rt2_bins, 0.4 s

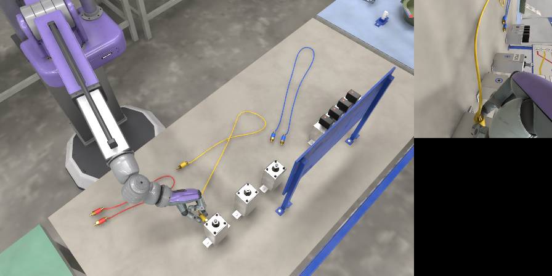R 843 12 51, 74 1 -67, -4 100 -2, 0, tips 14 40 122, 16 64 123, 7 33 70, -8 28 64, -17 31 56. Base. Camera 1138 -147 1053, -43 30 -85, 63 78 -4

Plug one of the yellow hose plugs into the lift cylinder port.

0 131 128 128 128 128 128 254 128 128 128 128 128 128 128 128 128 128 128 128 128 128 128 128 128 128
